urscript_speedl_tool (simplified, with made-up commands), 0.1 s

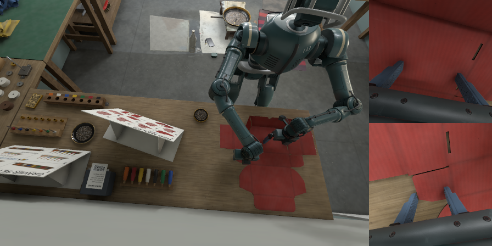R 324 891 155, 8 100 -1, 99 -8 -6, 56. L 533 891 248, -1 99 -10, 100 0 -7, 110. Base. Camera 906, 2 93 37, 100 -2 0

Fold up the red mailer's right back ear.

right: speedl(in_tool([0.000, 0.026, 0.003, 0.00, 0.00, 0.00]), a=5)
right: rq_move(127)
left: speedl(in_tool([0.000, 0.000, 0.000, 0.00, 0.00, 0.00]), a=5)
left: rq_move(0)
set_base([0.000, 0.000, 0.00])
